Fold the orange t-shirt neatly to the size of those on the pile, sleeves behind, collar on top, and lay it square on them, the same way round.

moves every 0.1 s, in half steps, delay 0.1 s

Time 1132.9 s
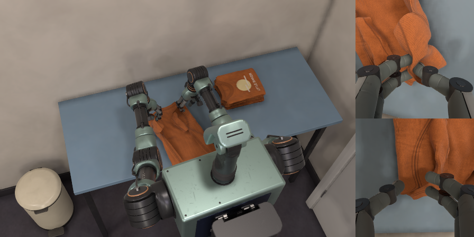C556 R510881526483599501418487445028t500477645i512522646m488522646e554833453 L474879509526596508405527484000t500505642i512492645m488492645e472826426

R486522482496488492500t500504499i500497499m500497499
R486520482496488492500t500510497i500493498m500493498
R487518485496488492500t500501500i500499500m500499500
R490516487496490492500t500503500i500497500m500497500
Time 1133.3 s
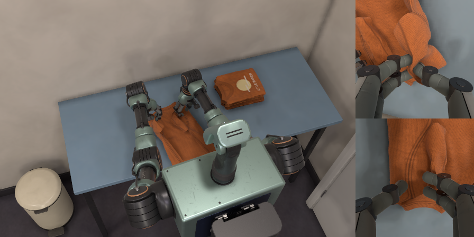C556 R507886523489599497422490438018t500483644i512518645m488518645e551831453 L474879509526596508405527484000t500505642i512492645m488492645e472826426

R491516488496492495500t500497503i500501502m500501502
R496518492t500503500i500497500m500498500
R501522496t500512495i500490497m500491497
R502524497t500498501i500500501m500500501
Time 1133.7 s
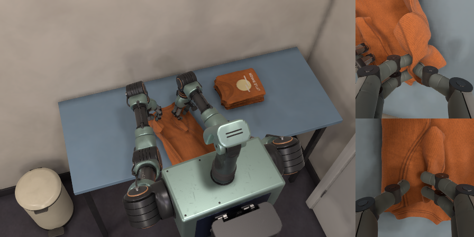C556 R506890521493600494426491434015t500485645i512516646m488516646e548829454 L473879509526596508405527484000t500505642i512492645m488492645e472826426

R501518498t500495502i500503501
R501514498i500505502m500504502
R501508498t500494501i500505501m500504501
R499502494501500498500
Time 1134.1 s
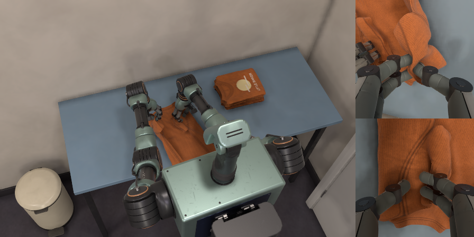C556 R506895521493600494426491434014t500484645i512515646m488515647e549828455 L474879509526596508405527484000t500505642i512492645m488492645e472826426

R498500493502500497500t500495500i500504500m500505500
R496500492502500497500t500493501i500504500m500506500
R495498494502500497500i500504500m500506500
R495498494t500491500i500507500m500508500
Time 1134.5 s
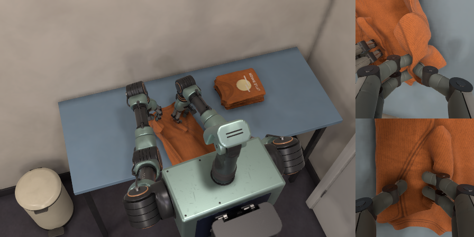C556 R505895520495600495425493434022t500480645i512518646m488519646e548829454 L474879509526596508405527484000t500505642i512492645m488492645e472826426

R496500492501500498500t500492500i500507500m500508500
R496500492t500490500i500509500m500510500
R495498494t500490500i500509500m500511500
R495498494501500498500t500490500i500510500m500511500
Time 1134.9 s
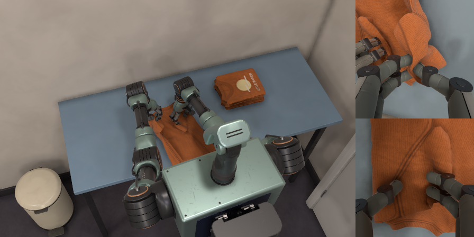C556 R504895519496600496425495434035t500473645i512525646m488525646e547829453 L474879509526596508405527484000t500505642i512492645m488492645e472826426

R496500495t500490500i500511500m500511500
R498500493t500492500i500510500
R498498493t500491500i500510500m500509500
R496498492i500508500
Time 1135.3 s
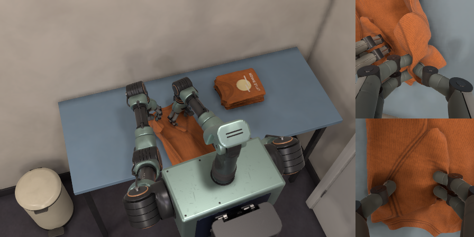C556 R503895518497600497425495434054t500464645i512534646m488536646e546829452 L474879509526596508405527484000t500505642i512492645m488492645e472826426

R495498494501500498500t500495500i500505500
R496498495t500501501i500500501m500498501
R496498495t500503501i500497501m500498501
R496498495t500503501i500497501m500498501
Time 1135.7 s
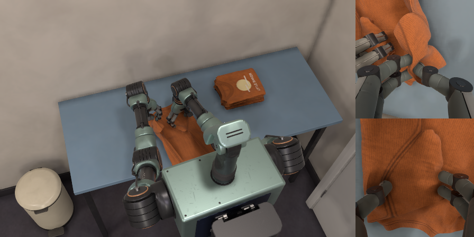C556 R502895517498600497425496434065t500459645i512540646m488541646e545829451 L473879509526596508405527484000t500505642i512492645m488492645e472826426

R495498494t500498500i500501500m500502500
R496498492t500495500i500504500m500503500
R496498492m500503500
R498498493503500500500t500493500i500506500m500505500
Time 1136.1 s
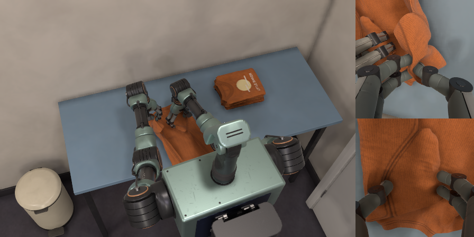C556 R501895517498600497425496434064t500459645i512539647m488540646e545829450 L474879509526596508405527484000t500505642i512492645m488492645e472826426

R496498495t500494500
R498500496500500500500t500495500
R500498497t500497500
hold
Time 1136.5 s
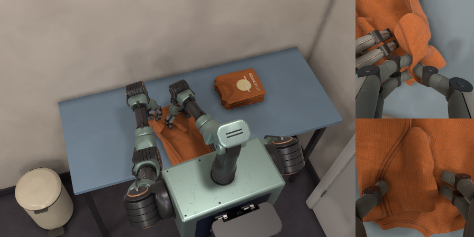C556 R500895516498600498425497434075t500453645i512544647m488544646e544830449 L474879509526596508405527484000t500505642i512492645m488492645e472826426

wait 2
Rt500501500
hold
R501494498
R501488498t500501500
R503478500
R503472500502502501500t500501500
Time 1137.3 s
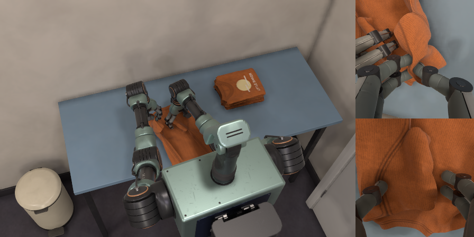C556 R500895516498600498425497434075t500452645i512545647m488545646e544830449 L474879509526596508405527484000t500505642i512492645m488492645e472826426

R503466502t500501500
R505464504502504501500t500503500i500499500m500499500
R509458512502508504500t500504500i500497500m500496500
R515458517502512504500t500503500
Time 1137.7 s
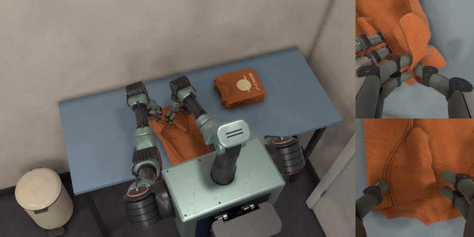C556 R501888517497600499424497435074t500454645i512545647m488545646e544830449 L474879509526596508405527484000t500505642i512492645m488492645e472826426

R520454526502518507500t500504500i500497500
R524452531503524510500t500512499i500491499m500491499
R522458530501522508500t500501500i500499500m500499500
R518468522499518507500t500510499i500491500m500491500
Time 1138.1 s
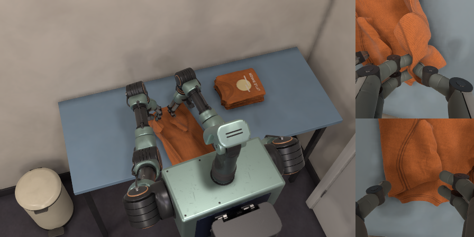C556 R504879522492600501417494445063t500460645i512540646m488540646e547830452 L474879509526596508405528484000t500505642i512492645m488492645e472826426

R509480512499510504500t500498500i500500501m500500501
R503492502
Ri500502500m500503500
hold
